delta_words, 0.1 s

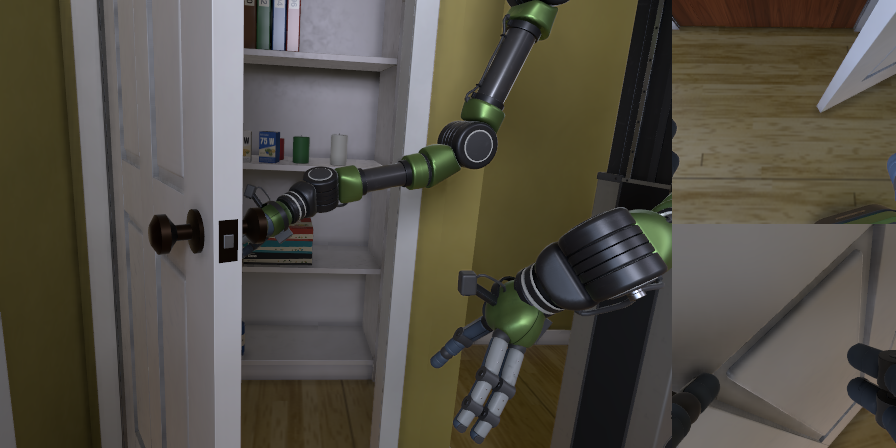R -201 283 887, -77 63 -8, 9 22 97, 80, tips 0 -50 145, 12 47 147, -12 47 147. L 161 317 517, -53 84 -5, -2 4 100, 126, tips 0 75 145, 12 -74 147, -12 -74 147. Camera 1262, 1 23 97, 100 -5 0

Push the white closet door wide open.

R left 49 up 52 near 27 tipaway 1 tipleft 3 open 1t500499500i500500500m500500500 L right 0 tipaway 0
